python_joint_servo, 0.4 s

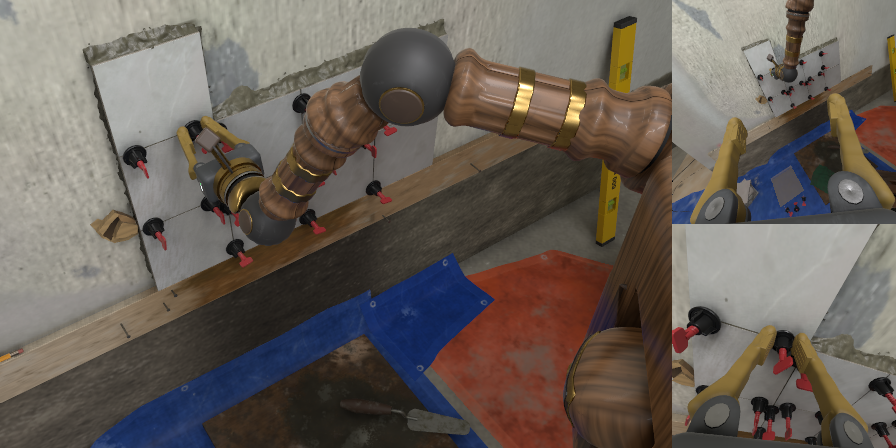R joints 107 -1 -4 78 -131 -67 -23, 669 -406 734, 71 -71 -1, -70 -70 9, 21. L joints 131 40 9 136 93 -55 -14, 378 101 795, 40 -92 -7, -92 -39 -7, 100. Torso joints 156. Camera 303 345 1373, 15 -68 -72, -98 -20 0
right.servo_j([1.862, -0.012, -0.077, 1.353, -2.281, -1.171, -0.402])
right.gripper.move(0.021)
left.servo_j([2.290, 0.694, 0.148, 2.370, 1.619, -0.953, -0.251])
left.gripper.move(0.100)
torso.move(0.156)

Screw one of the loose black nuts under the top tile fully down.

right.servo_j([1.862, -0.013, -0.078, 1.355, -2.282, -1.175, -0.398])
right.gripper.move(0.032)
